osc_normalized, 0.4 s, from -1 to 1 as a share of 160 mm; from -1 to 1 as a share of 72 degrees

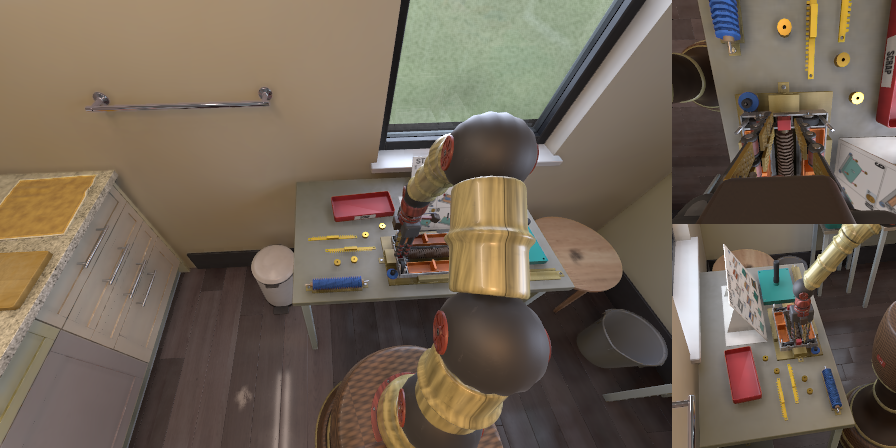R 511 -197 97, 0 0 -100, 98 -20 0, 34. Base. Camera 49 169 951, 58 -16 -80, -27 -96 0

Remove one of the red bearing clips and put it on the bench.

[0.001, 0.001, -0.016, 0.000, 0.000, 0.000, 0.49, 0.000, 0.000, 0.000]
